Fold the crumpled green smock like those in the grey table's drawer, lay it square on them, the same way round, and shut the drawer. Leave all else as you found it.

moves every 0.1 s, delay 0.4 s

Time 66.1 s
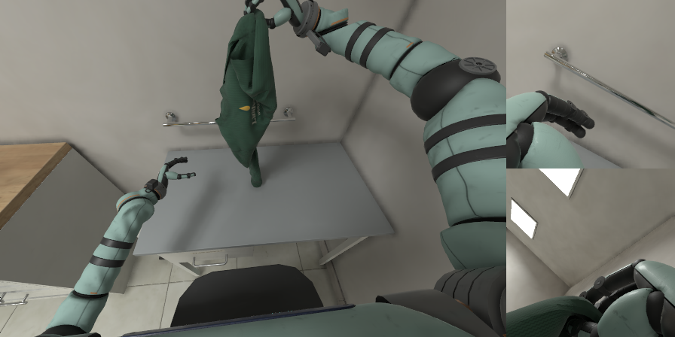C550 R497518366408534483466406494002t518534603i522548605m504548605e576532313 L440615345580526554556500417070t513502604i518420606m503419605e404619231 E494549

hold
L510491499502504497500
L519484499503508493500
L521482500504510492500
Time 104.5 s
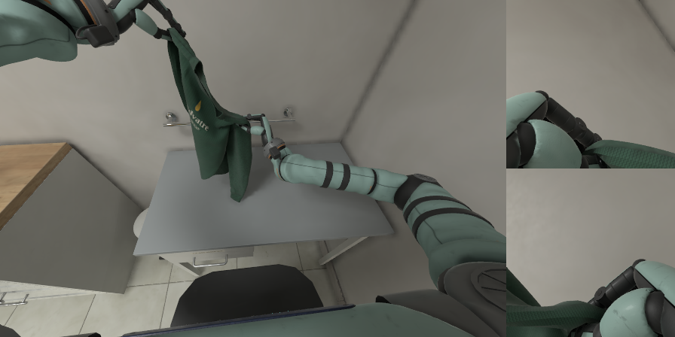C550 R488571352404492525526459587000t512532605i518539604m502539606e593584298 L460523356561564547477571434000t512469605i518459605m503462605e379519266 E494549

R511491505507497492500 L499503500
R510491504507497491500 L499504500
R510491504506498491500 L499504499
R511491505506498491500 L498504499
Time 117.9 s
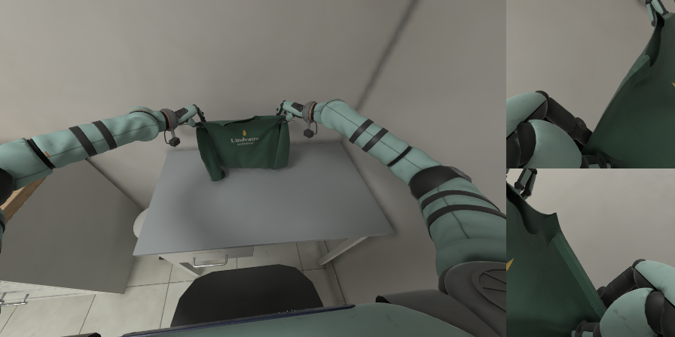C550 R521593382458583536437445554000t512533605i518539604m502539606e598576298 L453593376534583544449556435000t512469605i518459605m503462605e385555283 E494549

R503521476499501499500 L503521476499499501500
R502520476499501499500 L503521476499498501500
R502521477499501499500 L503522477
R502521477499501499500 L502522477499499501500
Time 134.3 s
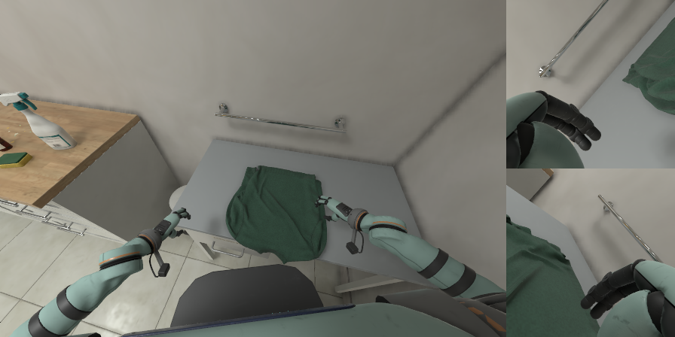C550 R560640315482594529452466581035t513516604i518563605m503563605e621591226 L440640303511594533470535411035t513485604i518437606m503437605e383602210 E494549

Re505507502 Le494510504
Re504506502 Le495509504
R500499500e503505501 L499499500e496508503
Re502503501 L500499500e498505502
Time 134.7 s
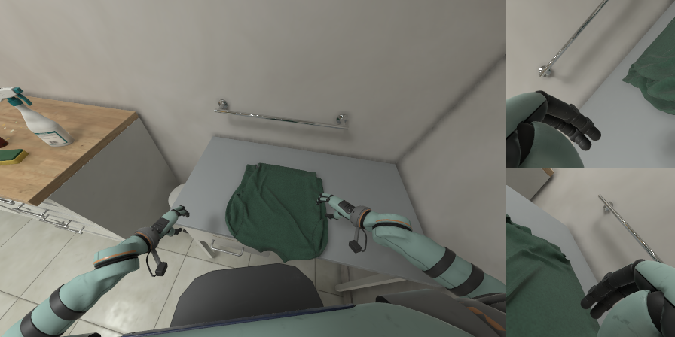C550 R560635314482594529452466581035t513516604i518563605m503563605e622589225 L440635302511594533470535411035t513485604i518437606m503437605e382600209 E494549

hold
hold
hold
hold
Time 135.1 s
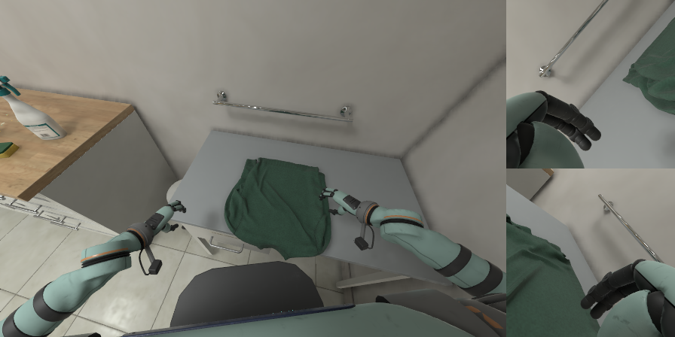C551 R560628312482594529452466581035t513516604i518563605m503563605e625585224 L440628299511594533469535411035t513485604i518437606m503437605e380597209 E494549

hold
E487503
E464507
E442510
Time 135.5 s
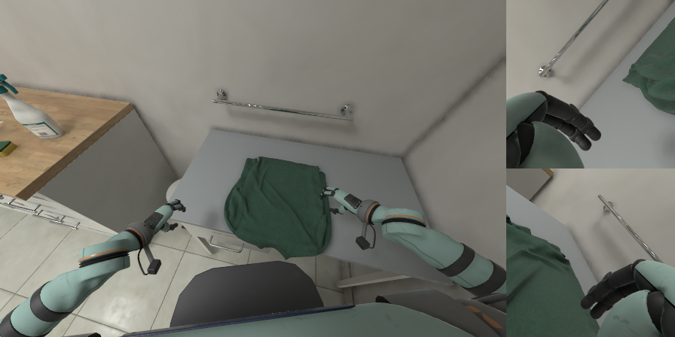C551 R560628312482594529452466581035t513516604i518563605m503563605e625584224 L440628299511594533470535411035t513485604i518437606m503437605e379597209 E494549

E438511
E455508
hold
hold
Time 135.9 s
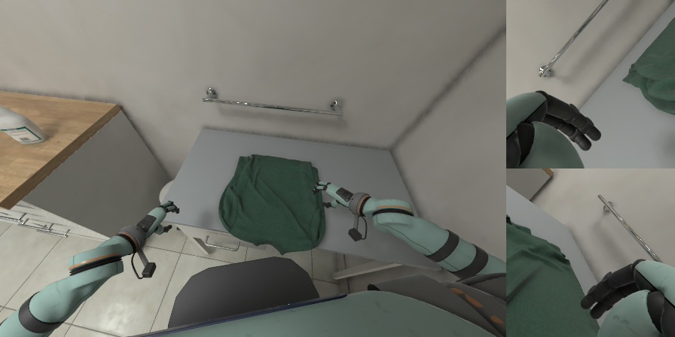C552 R553627317480594528445466576035t513516604i518563605m503563605e625584235 L434628294509594534477535409035t513485604i518437606m503437605e382597199 E489550

hold
hold
hold
hold
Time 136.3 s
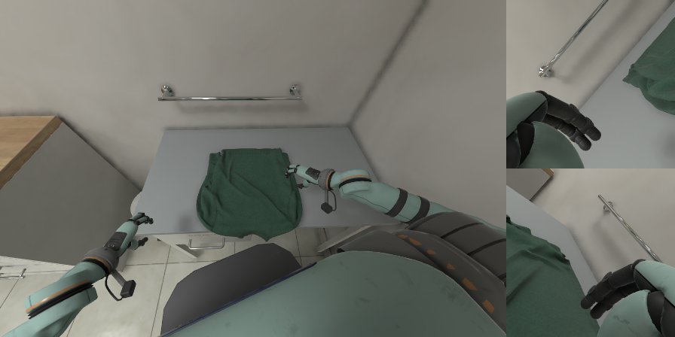C554 R535627326475594523432466565035t513516604i518563605m503563605e621583259 L423627282502594535495535407035t513485604i518437606m503437605e389596178 E479552

R500497508499497499500t500497500i500503500m500502500 L515497508499505500500
R501494518498495497500 L530496516497509501500
R503494523498495496500 L534496521496510501500
R503495523498494497500 L534495521497511501500
R502494521498494497500 L534495520497511501500
R502493520498495497500 L534495518497510501500
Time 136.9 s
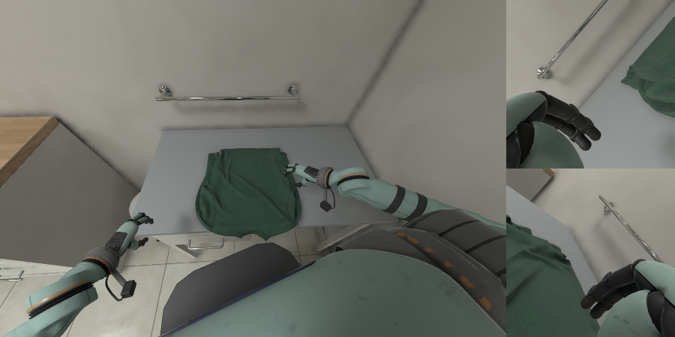C554 R535626328475594522430466563036t513515604i518563605m503564605e622581263 L426627283503594535492535407035t513485604i518437606m503437605e389597181 E478552

R502493519498495497500 L534494518497510501500
R502493520498494496500 L534494518497511501500
R503493521498494496500 L534495518497511500500
R503493521498495497500 L534495519497511500500
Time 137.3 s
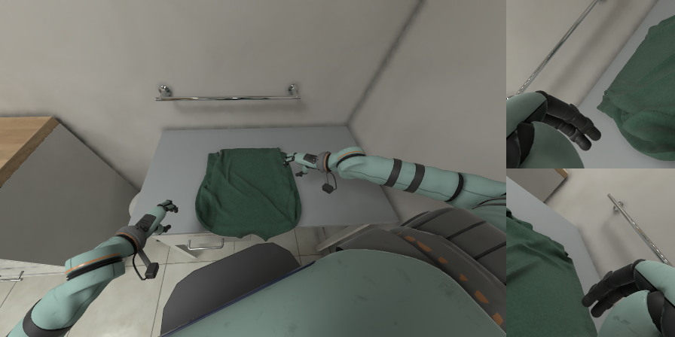C554 R536625337478596517423472558040t513513604i518566605m503565605e622568278 L441625291506596529477529407035t513485604i518437606m503437605e390605199 E478552

R502493520498495497500 L534494519497511501500
R502493519498494497500 L534494518497510501500
R502493519498494497500 L534495518497510500500
R501493518498495497500 L535495516497510500500
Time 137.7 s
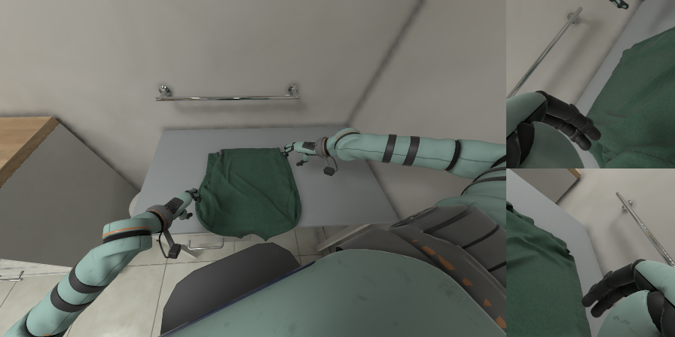C554 R537622347482598512417479552040t513513604i518566605m503565605e619556290 L457624300508597523462524411035t513485604i518437606m503437605e394609219 E478552

R500496516498495497500 L537496509497509501500
R499498513499496497500 L539497501498508502500
R499499511500497497500 L540498497498507502500
R499500510500496498500 L540498496498507502500
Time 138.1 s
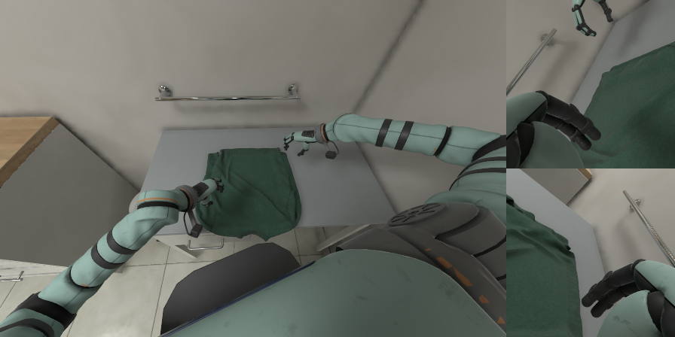C554 R539620356486599507412484545040t513513604i518566605m503565605e615557295 L472622308509598516447519417035t513485604i518437606m503437605e401608239 E478552

R499500511499496498500 L540498497498507502500
R498500512499497497500 L540498498498507502500
R498499512500497497500 L540498498498507501500
R499499512500496497500 L540499497498507501500
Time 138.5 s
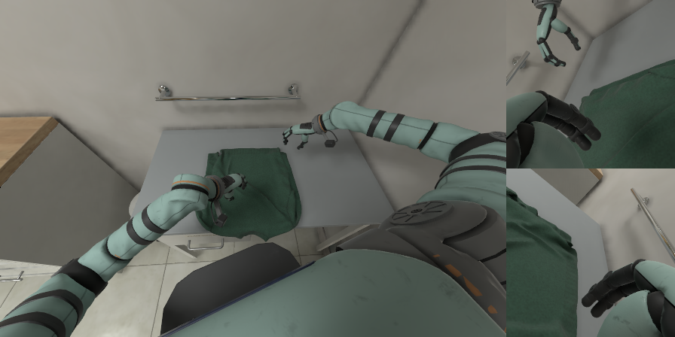C554 R539620362490599504409489539040t513513604i518566605m503565605e611561300 L490622310508599511437514424035t513485604i518437606m503437605e412607252 E478552

R499500511499496498500 L540498497498507502500
R498500511499496498500 L540497497498507502500e531485519
R498499511500496497500 L540498497499507502500e526476524
R498499511500497497500 L540499497499507502500e525469526
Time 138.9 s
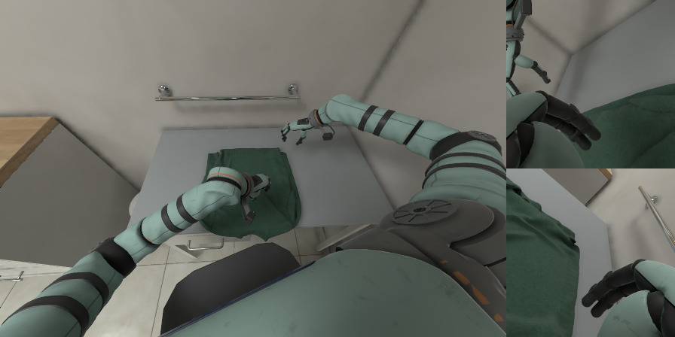C554 R538620368493600503406493534040t513513604i518566605m503565605e607565304 L508622310506600507428509431035t513485604i518437606m503437605e426604261 E478552

R498500512500497497500 L540498497498507501500e528466524
R499499511500496498500 L537498497498506501500e529468518
R499498505 L522498498499504501500e519480510
R499498500500500499500
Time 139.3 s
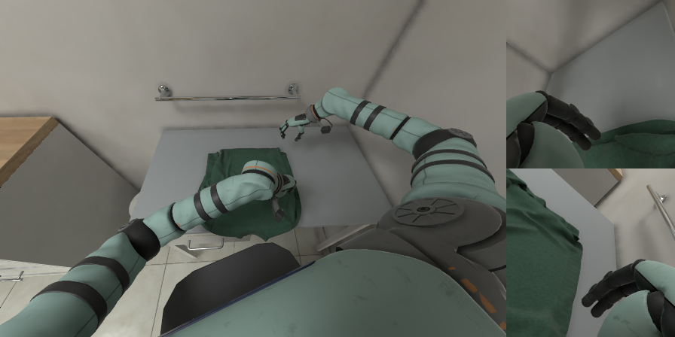C554 R538621374497600501404497528040t513513604i518566605m503565605e601567309 L526622309502600503421503439035t513485604i518437606m503437605e439597270 E478552

hold
hold
L499498499500500499500
hold
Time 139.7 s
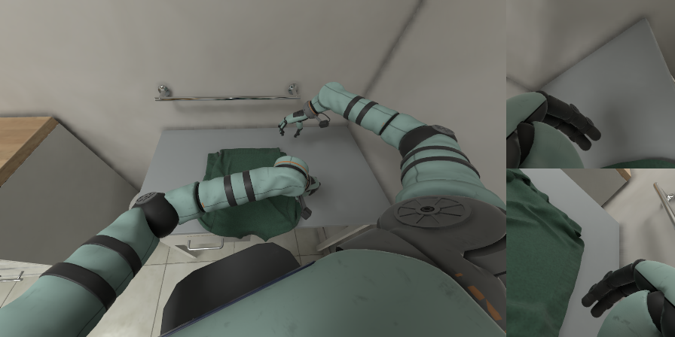C554 R538622378499600500403499523040t513513604i518566605m503565605e596568312 L541622308499600500416499446035t513485604i518437606m503437605e450585277 E478552

hold
R500498497
hold
hold
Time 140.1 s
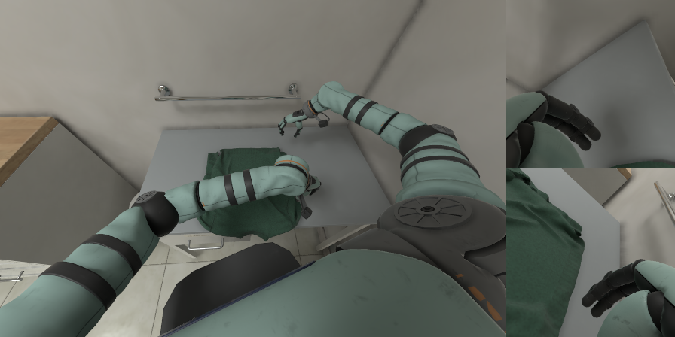C554 R538621378500600500403500524040t513513604i518566605m503565605e597568313 L541621308500600500416500446035t513485604i518437606m503437605e450585278 E478552

hold
R499501499 L499501499
R499508499e497515501 L500507499e501508501
R500516499e498527500 L500515499e501517503
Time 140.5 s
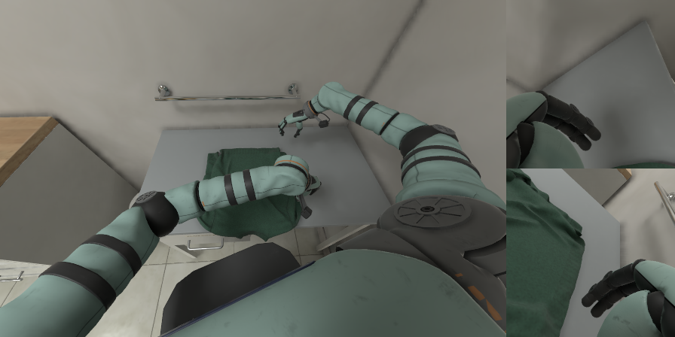C554 R538621378500600500403500524040t513513604i518566605m503565605e597568312 L541621308500600500416500446035t513485604i518437606m503437605e450585278 E478552

R500522499e499531501 L499522499e500524504
R499524499500500500500e499530501 L499524499500500500500e500525503
R499520499e500526502 L499520499e501523504
R499517498e501523502 L500518498e501522504
